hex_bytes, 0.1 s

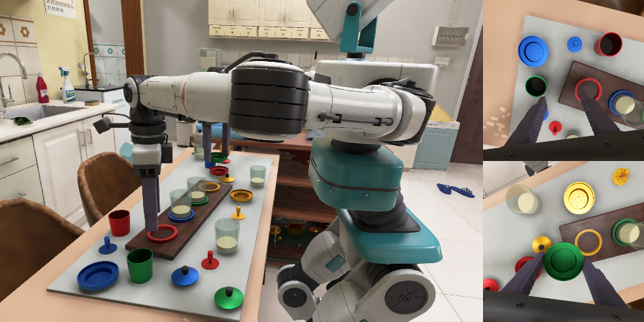R -71 319 985, 0 100 1, -65 0 -76, 74. L -175 326 572, 0 100 1, -20 -1 98, 65. Base. Camera 439, 1 32 95, 100 -4 0

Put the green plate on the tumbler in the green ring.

8849107DB7FC7F284B75483D7548428008008007D9800800800
